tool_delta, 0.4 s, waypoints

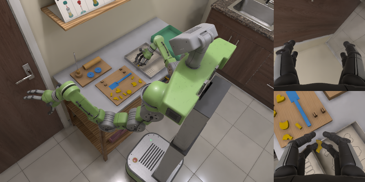R 113 1260 1195, -54 82 -16, -29 0 96, 18, tips 18 -17 146, 18 17 147, -18 12 147, -18 -12 147. L -440 977 597, -76 65 10, 63 76 -13, 126, tips 18 74 147, 18 -74 147, -18 -74 147, -18 74 147. Base. Camera 2190, 6 81 58, 100 -8 0

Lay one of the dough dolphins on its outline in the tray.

R500498501500500500499t500500500i500499500m500494498r500506498 L500500500 B500500500
